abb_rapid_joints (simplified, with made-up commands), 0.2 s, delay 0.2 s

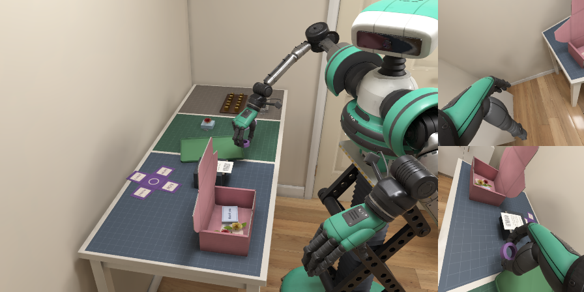R joints 15 102 -41 125 89 -22 -9, 375 -320 125, 3 0 -100, 82 57 3, 35, tips 15 20 124, 24 69 125, 7 71 126, -10 43 56, -22 41 51. L joints -1 52 46 119 64 -103 0, 359 476 317, 0 0 -100, -100 0 0, 96, tips 15 12 123, 21 -106 124, 4 -106 125, -13 -107 122, -28 -104 102. Torso joints 352. Base. Camera 652 959 888, -11 -85 -51, -99 14 -2
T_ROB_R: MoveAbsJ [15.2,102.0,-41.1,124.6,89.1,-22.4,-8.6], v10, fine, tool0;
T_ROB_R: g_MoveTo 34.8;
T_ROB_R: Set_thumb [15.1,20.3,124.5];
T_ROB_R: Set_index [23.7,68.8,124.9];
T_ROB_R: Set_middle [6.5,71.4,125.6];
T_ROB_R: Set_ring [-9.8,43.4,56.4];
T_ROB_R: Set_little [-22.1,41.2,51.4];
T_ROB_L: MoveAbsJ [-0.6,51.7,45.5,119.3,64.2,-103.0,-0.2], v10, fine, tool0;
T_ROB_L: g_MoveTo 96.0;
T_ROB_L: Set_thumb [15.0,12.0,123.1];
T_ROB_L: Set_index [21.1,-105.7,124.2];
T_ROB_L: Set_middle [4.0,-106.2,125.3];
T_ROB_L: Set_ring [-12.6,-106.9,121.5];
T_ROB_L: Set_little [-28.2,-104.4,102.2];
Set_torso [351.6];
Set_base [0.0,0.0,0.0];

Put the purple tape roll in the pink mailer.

T_ROB_R: MoveAbsJ [17.2,81.5,-34.7,135.4,51.2,-47.7,31.6], v500, fine, tool0;
T_ROB_R: g_MoveTo 20.3;
T_ROB_R: Set_thumb [15.6,28.5,123.2];
T_ROB_R: Set_index [22.9,66.7,124.5];
T_ROB_R: Set_middle [6.5,66.6,124.3];
T_ROB_R: Set_ring [-10.2,42.8,56.9];
T_ROB_R: Set_little [-21.8,41.2,51.4];
T_ROB_L: MoveAbsJ [-0.6,51.7,45.5,119.2,64.2,-102.9,-0.2], v10, fine, tool0;
Set_base [-0.1,0.0,0.0];
